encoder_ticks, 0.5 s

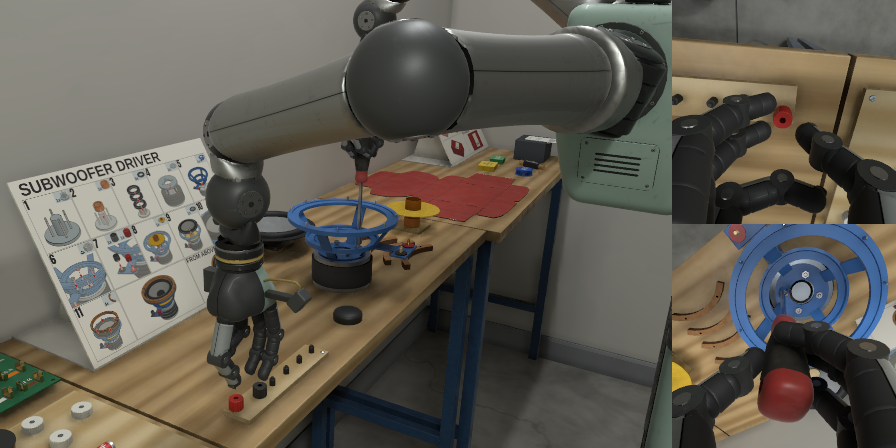R joints 128 11 -115 102 -66 29 118, 501 -25 1118, 6 -1 -100, 48 88 1, 26, tips 0 -22 145, 23 2 141, 0 22 145, -23 4 144. L joints 109 75 -126 106 -73 0 29, 431 465 922, -1 0 -100, 1 100 0, 18, tips 0 18 145, 23 -15 147, 0 -17 146, -23 20 108. Torso joints 785. Base. Camera -15 1076 1380, 43 -84 -32, -88 -47 3
3500,2178,734,3214,1297,2377,3394,26,0,-22,145,23,2,141,0,22,145,-23,4,144,3293,2904,616,3255,1218,2048,2373,18,0,18,145,23,-15,147,0,-17,146,-23,20,108,785,0,0,2048

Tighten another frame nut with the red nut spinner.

3558,2178,649,3231,1432,2419,2703,11,0,-13,142,23,3,141,0,11,142,-23,1,143,3294,2904,616,3254,1217,2049,2373,18,0,18,145,23,-14,147,0,-18,146,-23,20,108,785,0,0,2048
